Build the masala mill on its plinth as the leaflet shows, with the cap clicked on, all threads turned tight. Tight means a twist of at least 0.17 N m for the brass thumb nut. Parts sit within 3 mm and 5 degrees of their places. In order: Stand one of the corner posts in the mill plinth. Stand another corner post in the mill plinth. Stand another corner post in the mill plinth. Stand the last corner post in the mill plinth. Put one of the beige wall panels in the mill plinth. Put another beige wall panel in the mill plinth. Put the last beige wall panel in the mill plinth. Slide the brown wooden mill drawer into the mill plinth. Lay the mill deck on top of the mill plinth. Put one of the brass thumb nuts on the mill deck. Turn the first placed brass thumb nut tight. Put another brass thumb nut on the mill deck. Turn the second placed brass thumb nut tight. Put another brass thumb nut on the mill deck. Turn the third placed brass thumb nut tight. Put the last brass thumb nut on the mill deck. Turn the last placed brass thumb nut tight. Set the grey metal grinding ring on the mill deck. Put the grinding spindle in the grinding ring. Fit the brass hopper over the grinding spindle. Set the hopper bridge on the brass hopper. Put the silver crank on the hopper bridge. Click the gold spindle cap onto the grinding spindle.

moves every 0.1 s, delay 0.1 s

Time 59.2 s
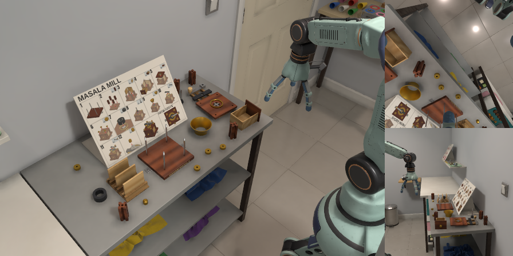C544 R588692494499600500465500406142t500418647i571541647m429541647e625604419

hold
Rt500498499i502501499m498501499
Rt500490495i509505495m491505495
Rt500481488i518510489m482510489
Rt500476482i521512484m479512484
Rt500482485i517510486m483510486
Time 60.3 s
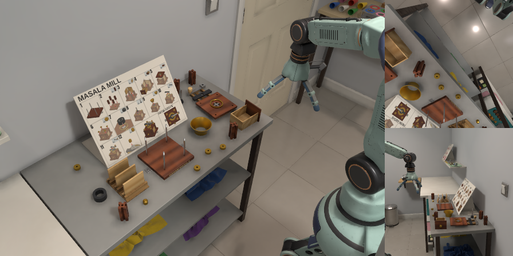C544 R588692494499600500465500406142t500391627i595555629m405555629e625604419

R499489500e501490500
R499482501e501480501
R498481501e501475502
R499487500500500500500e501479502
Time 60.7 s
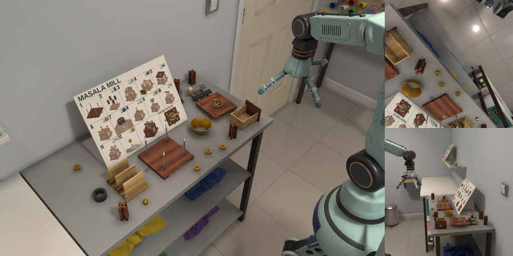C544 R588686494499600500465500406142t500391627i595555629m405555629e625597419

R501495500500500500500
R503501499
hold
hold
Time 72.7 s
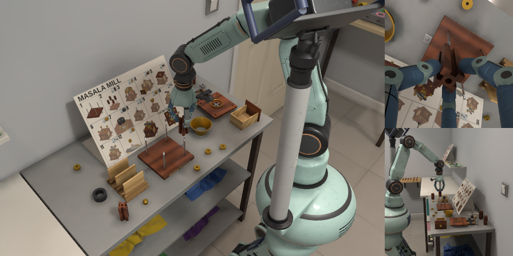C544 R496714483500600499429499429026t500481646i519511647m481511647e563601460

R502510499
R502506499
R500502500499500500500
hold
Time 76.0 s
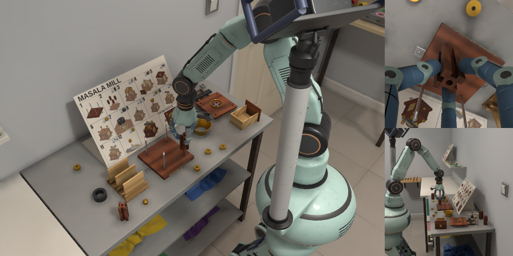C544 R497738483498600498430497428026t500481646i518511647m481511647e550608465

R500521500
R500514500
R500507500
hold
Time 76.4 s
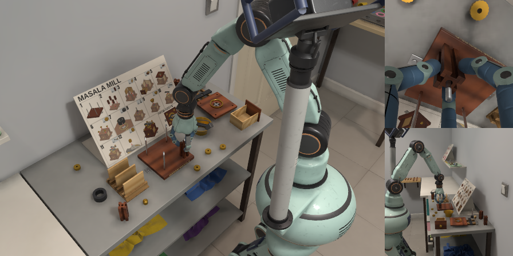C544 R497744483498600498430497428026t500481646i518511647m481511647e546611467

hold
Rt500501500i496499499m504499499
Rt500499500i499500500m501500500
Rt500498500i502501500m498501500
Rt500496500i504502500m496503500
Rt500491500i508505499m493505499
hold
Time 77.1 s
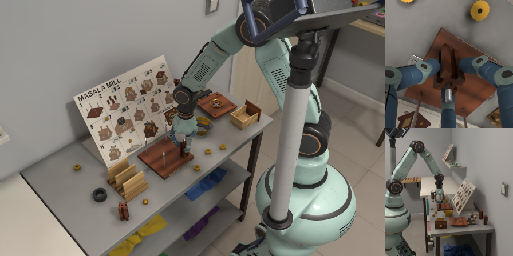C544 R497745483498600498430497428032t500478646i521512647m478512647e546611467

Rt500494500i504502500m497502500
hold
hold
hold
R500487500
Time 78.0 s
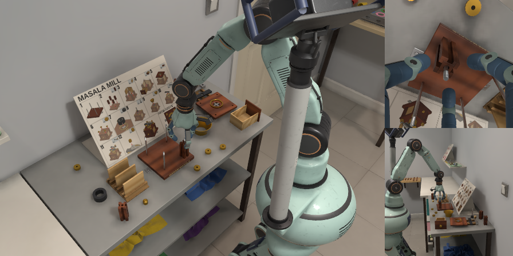C544 R495733480497600498427497431053t500465646i530517647m470517647e553606462

R471485463500511499500
R469494461500512500500
R469497460500512500500
R469499460500512500500
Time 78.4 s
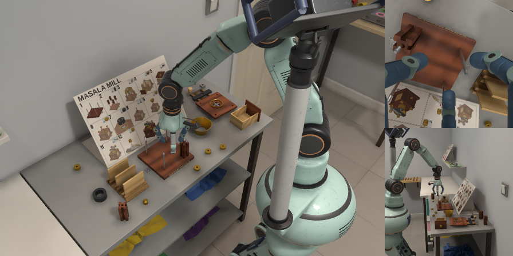C544 R482727464498600499417498445056t500464646i531518647m469518647e547607456

R469500460499512500500
R468500460499512500500
R468500460499511500500
R469500459500511500500
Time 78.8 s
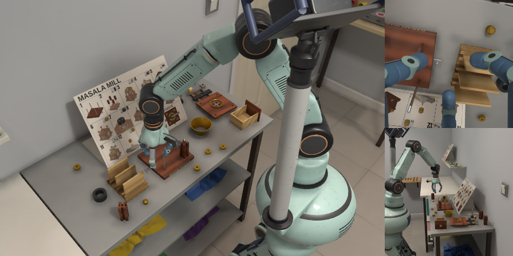C544 R471727449499600500409499459056t500464646i531518647m469518647e540611451

R469501460500512500500
R469502460500512500500
R470505461500512501500
R470511462499512501500
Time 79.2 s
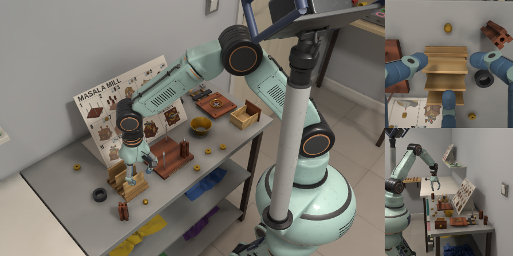C544 R456727429500600500403500478056t500464646i531518647m469518647e528621440

R472517465499511500500
R480523476500509500500
R490524487500506501500
R497515496500503501500
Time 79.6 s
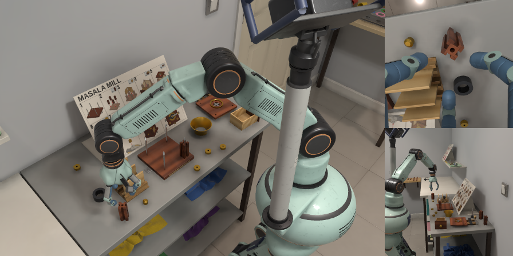C544 R446736416501600500400501493056t500464646i531518647m469518647e519632434

R499505499
R500501500
hold
R501501500t500504500i497498500m504498500
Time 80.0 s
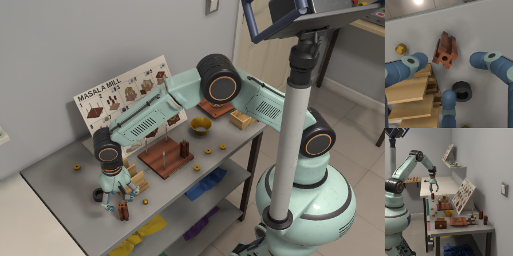C544 R445738415500600500400500494056t500464646i531518647m469518647e519632434

R503508499499500500500t500503500i495497499m505497499
R506516497t500503500i497498500m503498500
R505521498t500503500i496498499m504498499
R502521499t500501500i500501500m500500501
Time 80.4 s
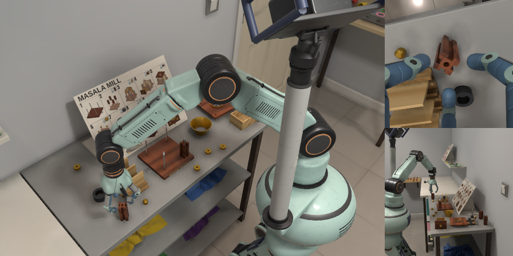C544 R447743415500600500400500494048t500468646i528516646m472516647e517634433

R500513500i501500500m499500500
R500505500t500499500m499501500
Ri501500500
Rt500504500i496498500m505498500
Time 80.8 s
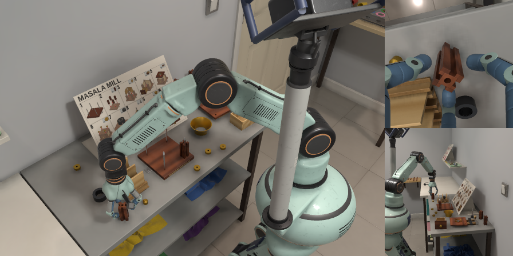C544 R447748414500600500400500494048t500468646i528516646m472516647e516635433

Rm504497500
Rt500504500m504497500
Rt500504500i496498500m504497500
Rt500504500i496498500m504498500
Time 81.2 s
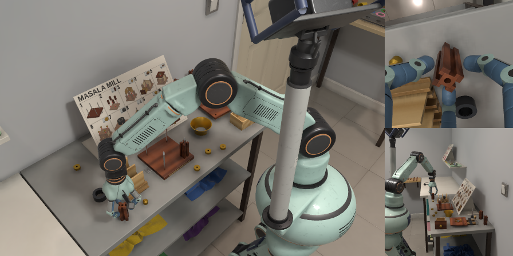C544 R447748414500600500400500494038t500473646i524514646m477513647e516635433

Rt500504500i496498500m504498500
Rt500504500i496498500m504498500
Rt500504500i496498500m504498500
Rt500504500i501500500m501500500
Rt500504500i501500500
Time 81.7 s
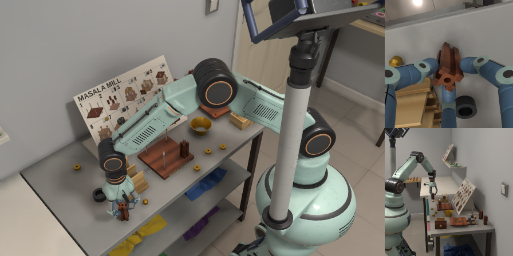C544 R447748414500600500400500494029t500479646i520511647m481511647e516635433

R500501500t500502499i495497498m505497498
Rt500502499i491496497m508495497
hold
Rt500503499
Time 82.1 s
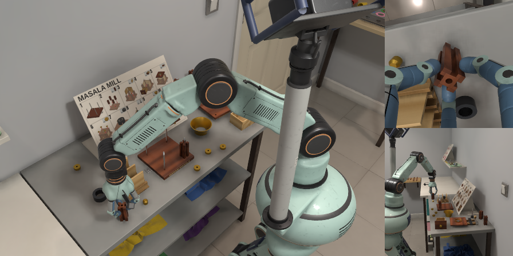C544 R447748414500600500400500494026t500480646i519510646m481510647e516635433

Rm507498498
Ri493498498
hold
R500498500500501500500m508499497
R500485500500503500500
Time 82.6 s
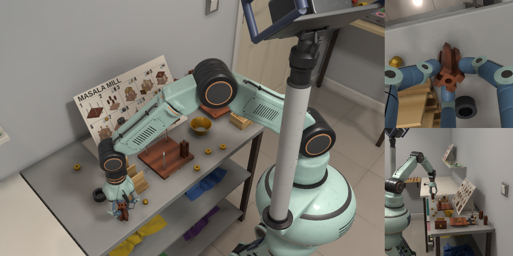C544 R447747414500600500400500495026t500481646i519510647m481510647e516635433

R501471501500505500500
R503458504500510500500
R504450507500514500500
R508448513500516500500
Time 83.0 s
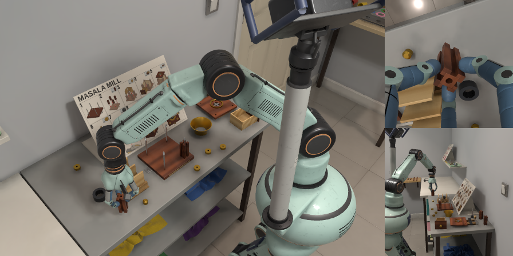C544 R448730416499600500400499509025t500481646i520511647m482510647e523627435

R512452519500516499500
R517458528500516499500
R521467535500516500500
R524479540500516500500
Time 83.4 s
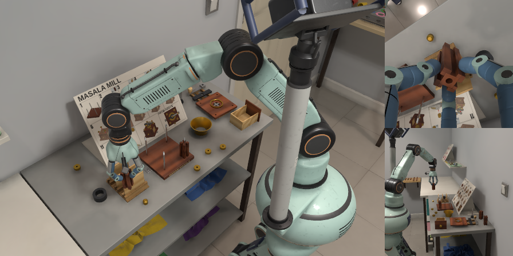C544 R455712428499600499406499533025t500481646i520511647m482510647e534615442

R526488544500516499500t500502499i492499497
R528495547500516499500
R528499547500516499500
R528500546501516499500
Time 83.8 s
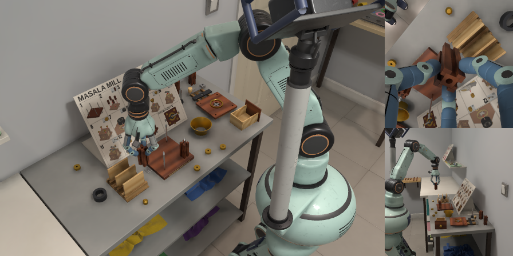C544 R467709448500600499417500555026t500481646i519511647m482511647e545608450

R527501545501515500500
R523504538500512500500
R518506529500510499500
R509504515501506499500t500501499
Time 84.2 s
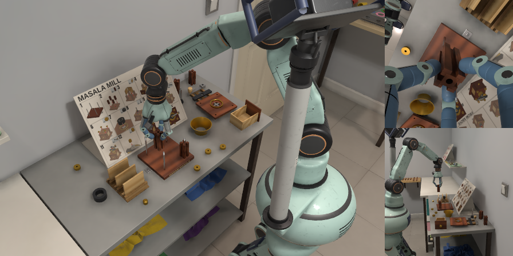C544 R477711464499600499429501570026t500481646i519511647m482511647e552605456

R503501504
Rt500501500
hold
R500501500
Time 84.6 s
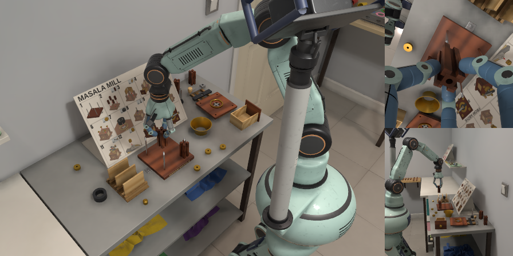C544 R477711465500600500430500571026t500481646i519511647m482510647e552605456

R501509499501500501500
R503517497503500503500
R502517497
R501512498
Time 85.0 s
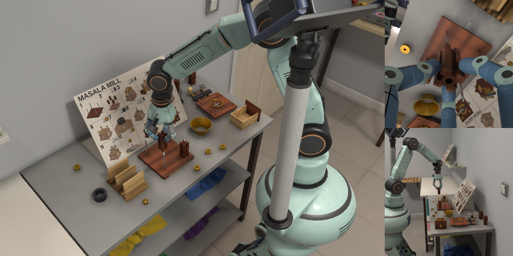C544 R478716465497600502430497571026t500481646i519511647m482510647e552605455

R500510500
R500509500
R500508500
R501509500
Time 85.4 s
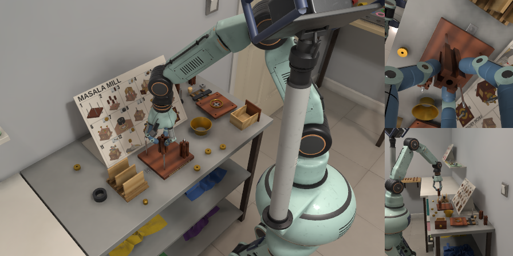C544 R478720465497600502430496571025t500481646i519511646m482510646e550606456

R500510500t500502499i494496498m507496498
R500508500
R500505500i493497498
Rm507498498
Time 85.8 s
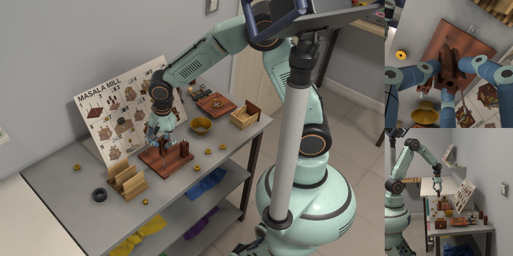C544 R478723465497600502430497571025t500481646i520509647m482509647e548607456

Ri493499498
Rm507498497
hold
R501500498500501501500
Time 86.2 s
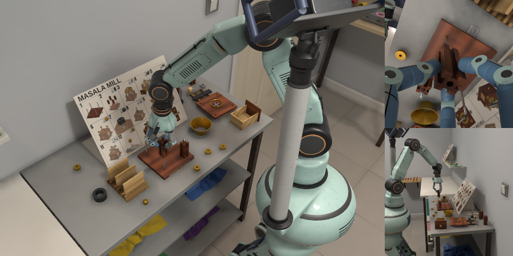C544 R478723465497600502430496571025t500481646i519510647m482509647e548607456

R502499497501501502500
R501501498
R500504499
R500504500i492499497
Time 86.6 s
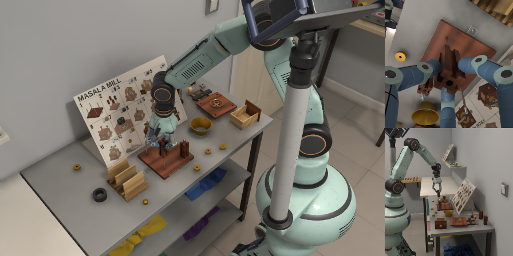C544 R479724464496600503431495572025t500481646i519510647m482509647e549606455

R500502500
Rm507499497
hold
R500501500
R500508502
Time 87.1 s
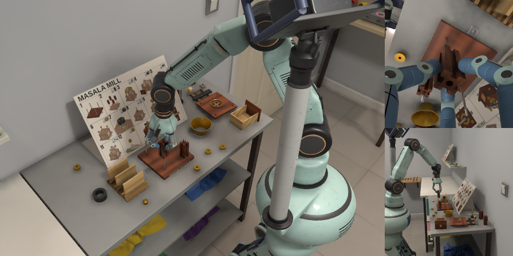C544 R478724464496600503431495572025t500481646i519510647m481509646e548607456

R499516503
R499524502
R500529501
R500531500
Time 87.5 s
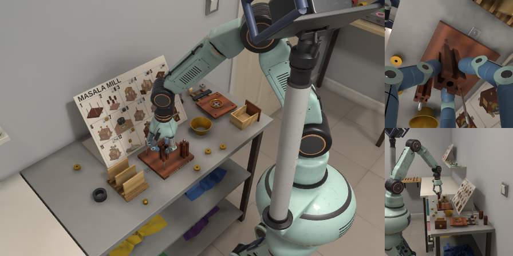C544 R478733465496600503431495572025t500481646i519510647m481509646e542610457

R500529500m508499498
R500523500
R500515500
hold
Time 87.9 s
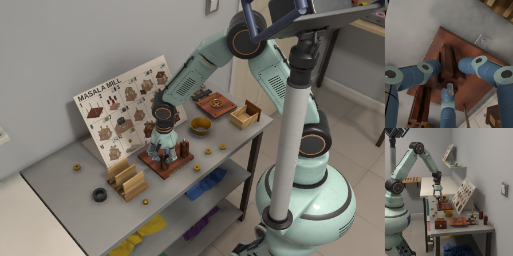C544 R478744465496600503431495572025t500481646i519510647m481510647e536615458

R500502500
Rt500501500
hold
Ri495498498m506499498
Ri498499500m502500500
Rt500499500i501501500m499501500
Rt500497500i503502500m497502500
Rt500494500i504503500m496503500
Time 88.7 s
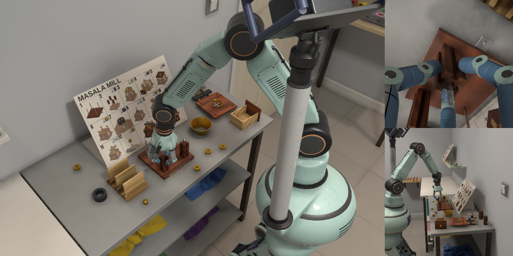C544 R478745465496600503431495572027t500481646i520511647m480510647e536615458

R500500500t500491500i507505499m492505499
Rt500492501i505503500m495504500
Ri503502500
hold
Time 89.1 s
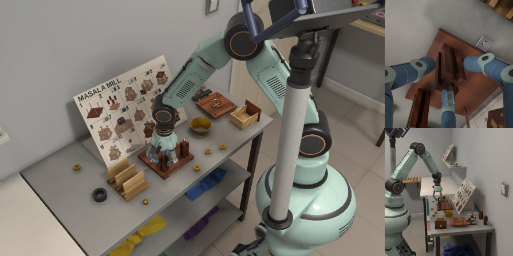C544 R478745465496600503431495572042t500472646i526515646m474514647e536615458

Rt500499500
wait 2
R501487500t500494500i505503500m495503500
R502473501500499500500
R506465511501492500500t500495500
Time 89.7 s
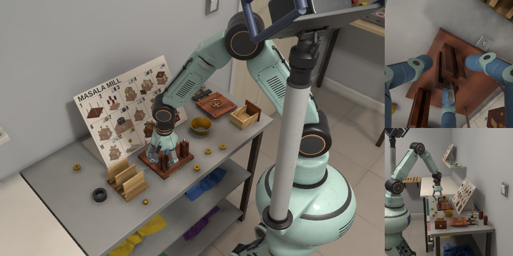C544 R478741465496600503431495572049t500468647i528516647m472516647e540612457

R510466524501484500500
R514475537501479499500
R516485545502478499500
R516493548503477499500
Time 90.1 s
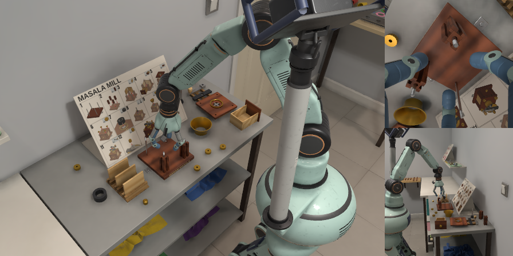C544 R483729477495600504415494553055t500464647i531518646m469518647e550607461

R516497549503477499500
R516499550502477498500
R516500549503477498500
R517501549503477499500
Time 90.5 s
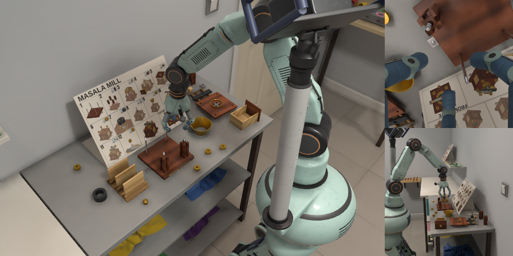C544 R490727498494600505402494521056t500464647i531518646m469518647e553607469

R516501548503477499500
R515500549503477499500
R515500550503477498500
R513500550503477498500
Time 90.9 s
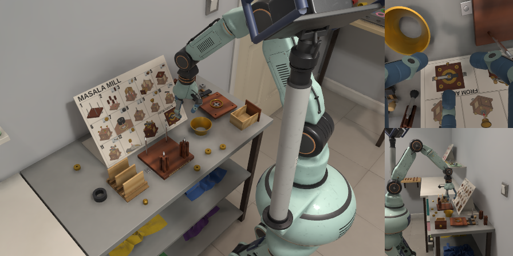C544 R497727520493600506401494486056t500464647i531518646m469518647e554609477

R512500551503477499500
R510500551503477499500
R508500551503477498500
R504501551503477498500
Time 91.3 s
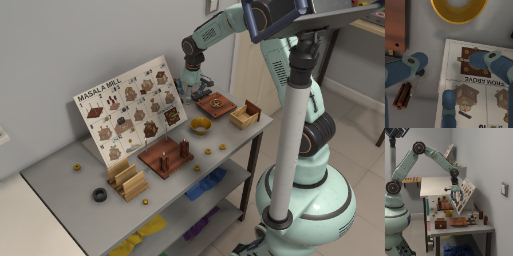C544 R502727542493599507412497453056t500464647i531518646m469518647e554615488

R500501551503477498500
R494500551504477498500
R488500550504477498500
R480501547503477498500
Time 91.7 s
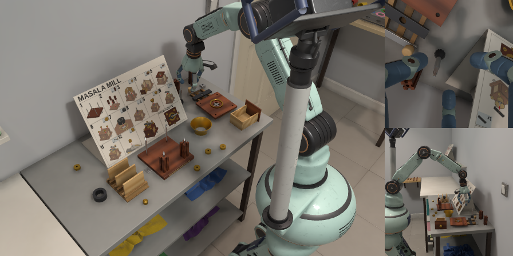C544 R500727565493599509433502425056t500464647i531518646m469518647e550626500

R474503543503477499500
R472510540503477499500
R474517537503478498500
R482524526503482499500
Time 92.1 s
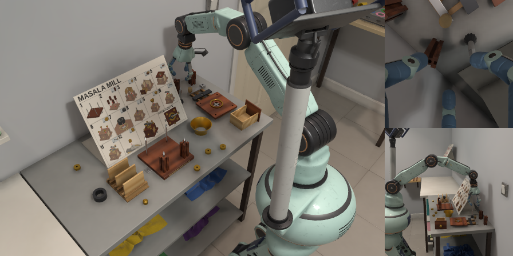C544 R490730583492599509463506407056t500464647i531518646m469518647e543647512

R490526513503487500500
R496516505502493500500
R498505501
hold
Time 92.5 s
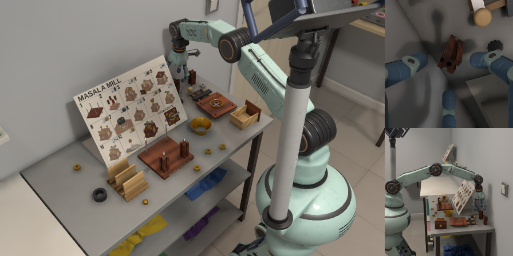C544 R486739589492599511479509403056t500464647i531518646m469518647e541655514

hold
R500509499t500504500i496498500m503498500
R500517498501501500500t500504499i496498499m505497499
R499521499t500503500i497499500m503498500
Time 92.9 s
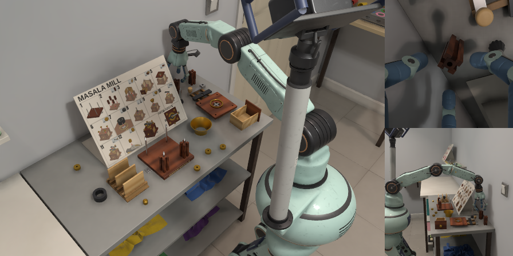C544 R486741589492599511479509403052t500466647i530517646m470517647e540655514

R498519501t500503499i496498499m504498499
R499512501t500499500i501500500m501500500
Rt500499500i500500501m499500500
Rt500499501
